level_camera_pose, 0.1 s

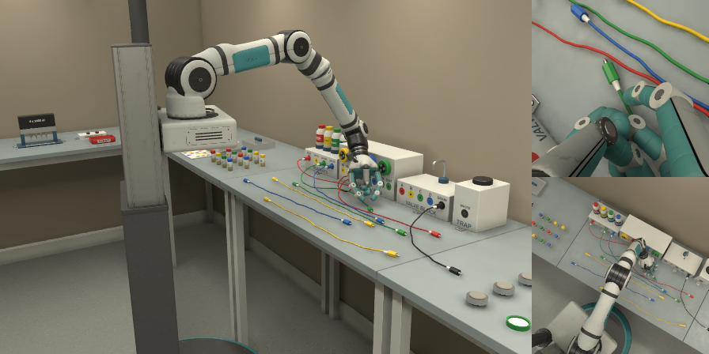R 323 547 1651, 6 77 -64, -8 64 76, 22, tips 0 31 91, 16 -5 147, -4 -10 126, 7 -13 109, -16 -5 146. Base. Camera 578, -1 27 96, 100 3 0
R581637663506577436492564576022t500500500i500500500m500500500r500500500l500500500 B500500500

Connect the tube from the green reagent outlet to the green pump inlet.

R581637662505577436493564576030t500497509m493495490r504497489
